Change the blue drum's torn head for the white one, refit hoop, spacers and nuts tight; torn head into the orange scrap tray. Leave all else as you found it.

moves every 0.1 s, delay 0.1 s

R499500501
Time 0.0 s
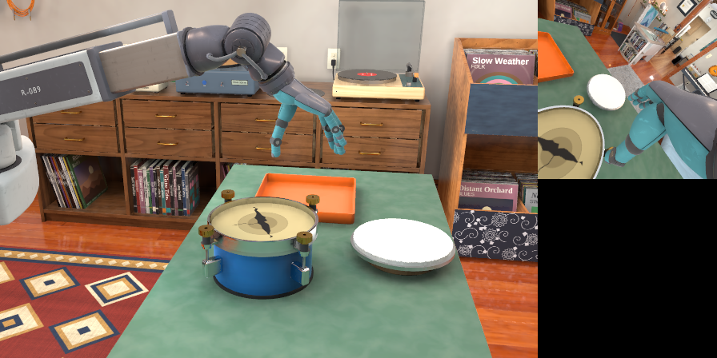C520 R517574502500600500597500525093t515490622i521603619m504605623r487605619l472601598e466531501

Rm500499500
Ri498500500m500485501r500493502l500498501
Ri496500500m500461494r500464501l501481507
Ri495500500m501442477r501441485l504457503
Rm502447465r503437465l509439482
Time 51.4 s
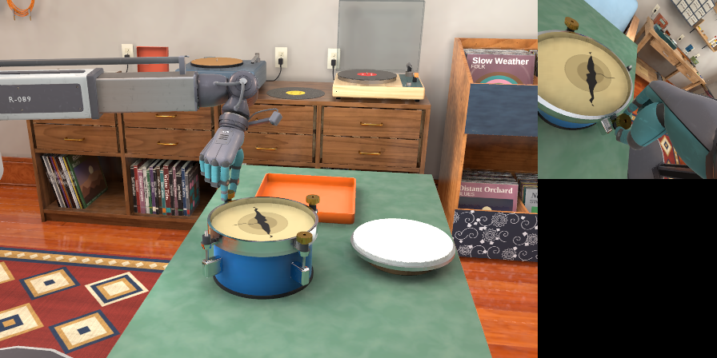C520 R478610537500600500460500408009t515527622i515566623m506536587r492532578l482532570e460562562

R500501500t501515495i502486497m500499497r500499497l501500498
Rt502524490i504474492m500498496r500499496l501499496
R500501499500491500500t502520492i504479494m500498496l502499496
R500501499501471500500t502520493i504479494m501498496r500499496l502499496
R500501500501453500500i503480494m501498496r500499496l502500496
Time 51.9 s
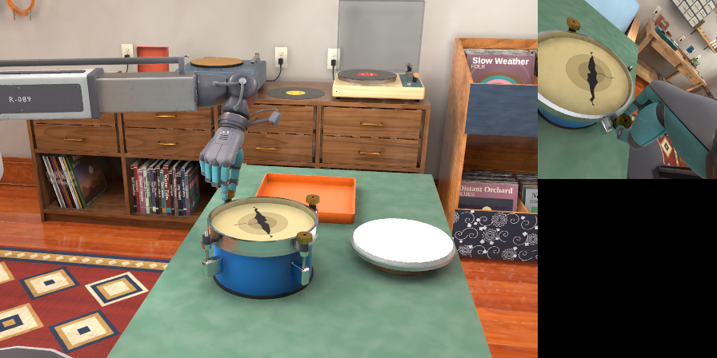C520 R478610537500600500465500406006t515529622i515564622m506535583r492531575l482531567e459562563

R501501500500446499500t503522492i503478494m500499496r500499496l501499496
R501501500500445499500t503525490i503476492m500499496r500499496l501499496
R501501500501445499500t503528488i505473490m500499496r500499496l500499496
R501501500501445499500t504529487i503472489m500499496r500499496
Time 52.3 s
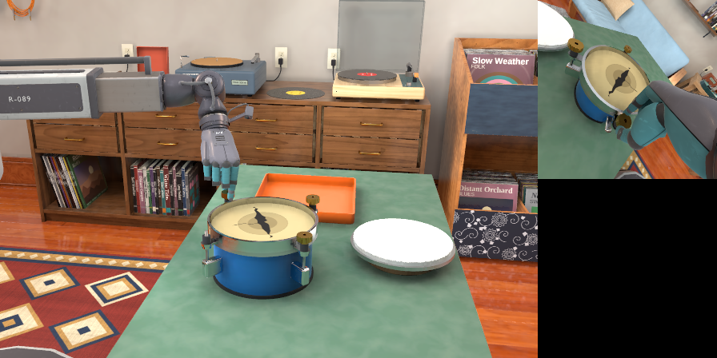C520 R478610537499600500537500407005t515528622i518563623m507533579r492530571l484530562e440562560

R501502501501444498500m500499496r500499496l500500498
R500501500501444498500i505472490m500499496r500499496l501501498
R500501500501445499500
R501501500501445499500t503528488m500500497r500500496l500501499
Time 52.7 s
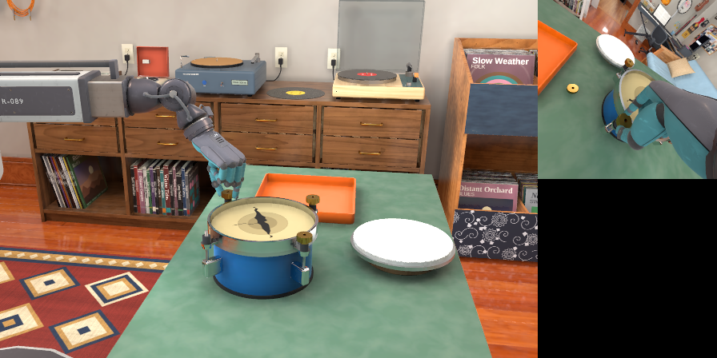C520 R478610537499600500593501463004t516529622i516564622m507532574r492529567l483530558e426562546

R501501500502445499500
R501500500502453499500t502517494i503482495r500500499
R502500500502474499500t500503499i500497499m500500501r500500501
Rt499500500i500501500
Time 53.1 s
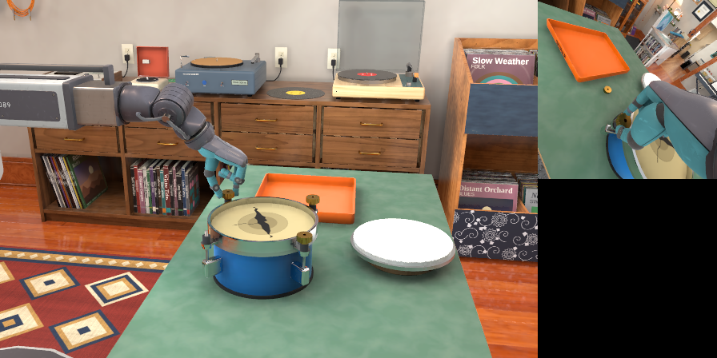C520 R478610537500600500593500538004t516529622i516564622m507532572r492528565l483531557e429562529

R501500500501499501500t499501499i500502500
Rt499501499i500502500
R500501500t499501499
Rt499499499i500503500
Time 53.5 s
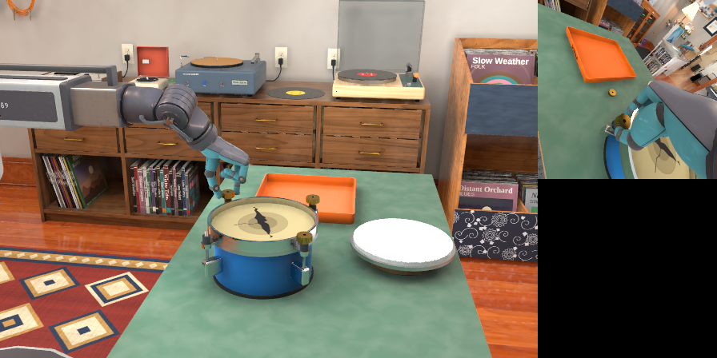C520 R478610537500600501590500545008t516526622i516566622m507532573r492528566l483531557e431562527

R500499500
R500498500500506500500
R499499500500520500500i500499500
R499501500500526500500i499500500m500501503r500500503l500499504
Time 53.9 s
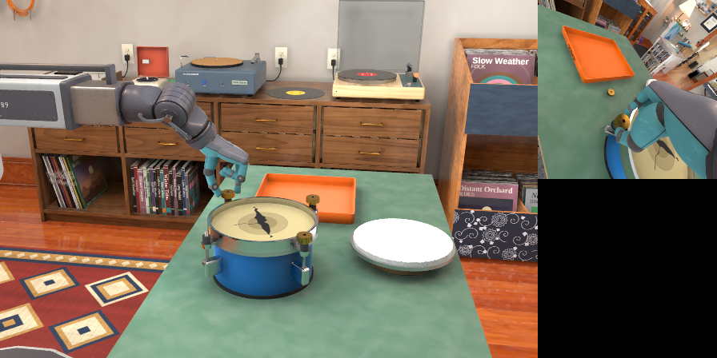C520 R478609537500600501593500538010t516525621i516568622m507532573r492528566l483531557e430561528

R497501501500517500500t500500501m500502506r499501506l500501506
R493501504i500502501l500500506
R487501510r499500505
R491502515m500501503r500501503l500500502
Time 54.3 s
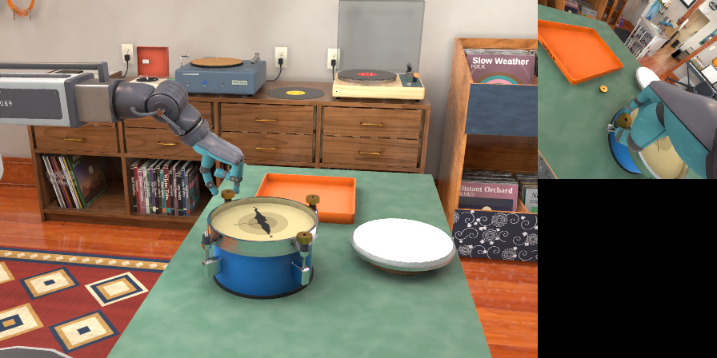C520 R476609538500600501598500518013t516525622i515572623m507533578r492529572l483531563e425561533

R511502514i500495500m500501503r500501503l500500502
R524501504l500500502
R516501489m499502506r500501503l500501506
R505501478i500501500r500501503
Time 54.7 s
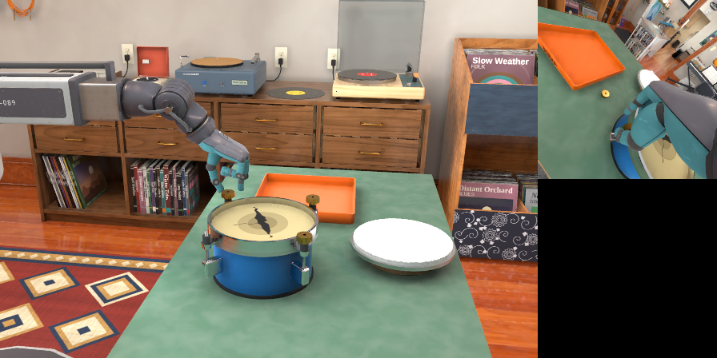C520 R480609542500600501598500518012t516525622i515569623m507535581r492530575l483531565e428561537

R509502477t497501500i500501500
R509502480t494504499m500501502
R491501486t494509498
R477501495t497510498
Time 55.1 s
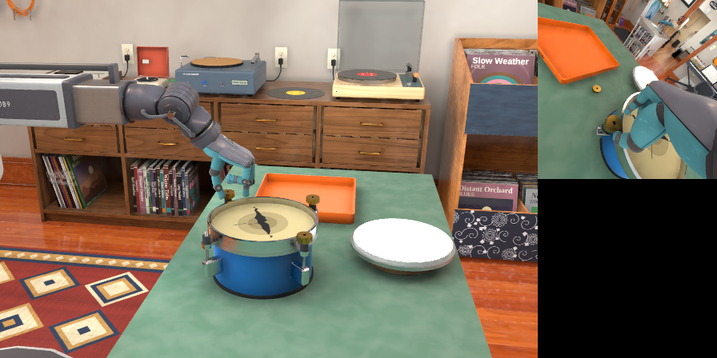C520 R482609533500600501598500518017t515522623i515570623m506536586r492531578l482532569e431561530

R485501511t500503500l500501501
R495501521t501500500
R492501523
R492501519t501498500i501496500l500500501
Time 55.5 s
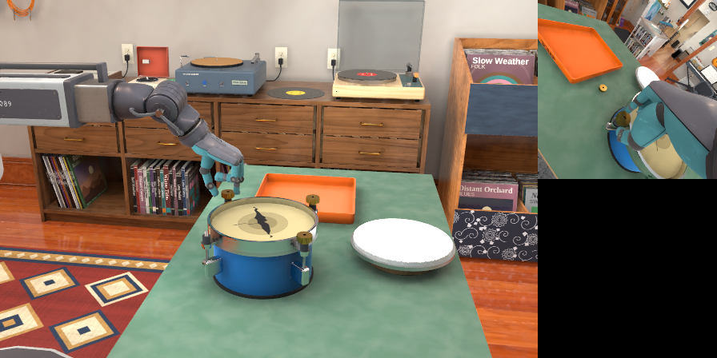C520 R476609538500600501598500518014t514526622i515574623m506537586r492531578l482532570e425561532

R511501514
R524501504
R516502489
R505501478i499501500
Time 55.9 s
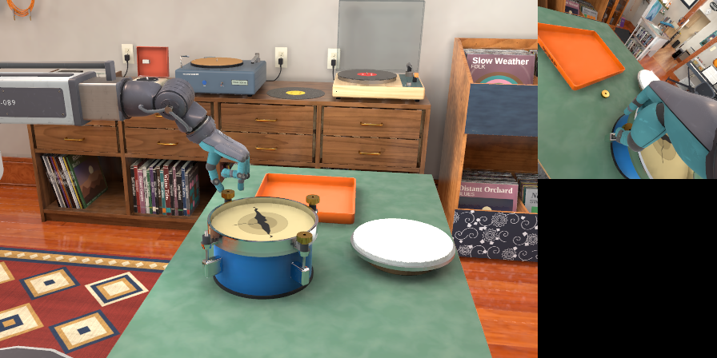C520 R480609542500600501598500518013t515525622i515569623m506537586r492531578l482532570e428561537

R509501477
R515502481t494503500i500501500
R511503490t494509499
R504502497t497511499
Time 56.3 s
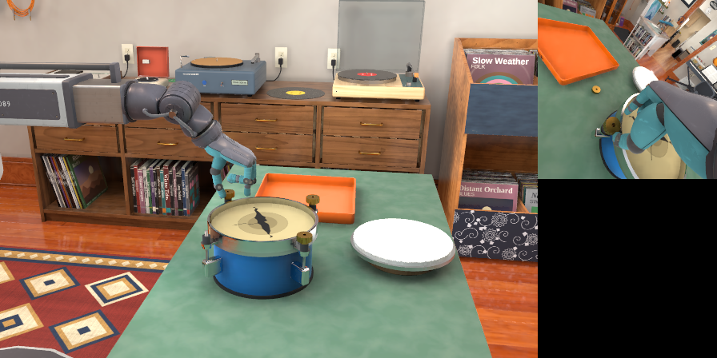C520 R484609534500600501598500518019t514519623i515570623m506537586r492531578l482532570e432561530

Rt500506499
Rt502501500
R495501498t502499500
R480501495t502498500
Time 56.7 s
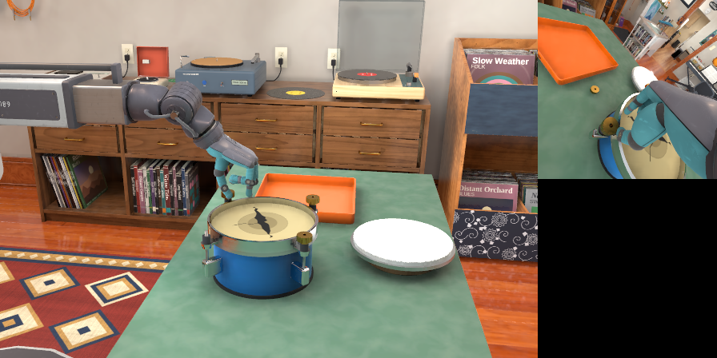C520 R484609533500600501598500518012t514527622i515570623m506537586r492531578l482532570e433561529

R473501498
R485501511
R496501521
R492501523
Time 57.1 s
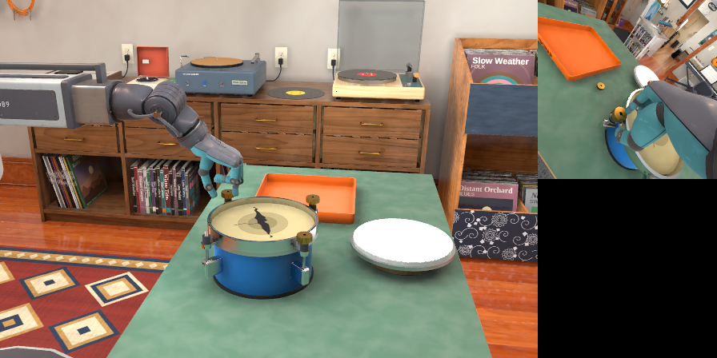C520 R476609535500600501598499518015t515525622i515572623m506537586r492531578l482532570e425561530

R493501519i501496500
R511501514
R524502505
R516502490
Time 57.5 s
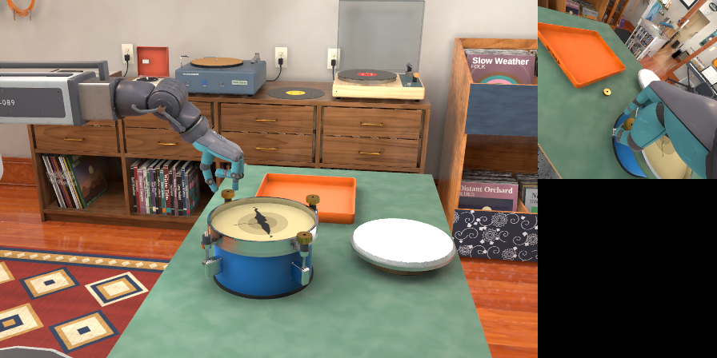C520 R478608542500600501598500518013t515525622i515570623m506537586r492531578l482532570e425561537

R505501478
R509501476t497500500i499501500
R509501480t493503500
R491501486t494509499
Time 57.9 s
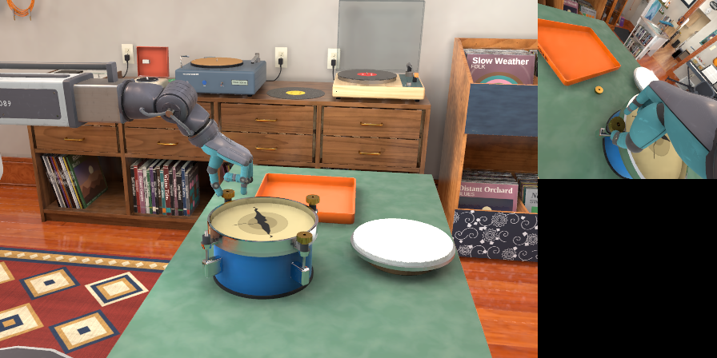C520 R482608535500600501598500518021t517517623i515570623m506537586r492531578l482532570e430561531

R477501495t497509499
R485501511t500503499
R496502521t501500500
R492502523
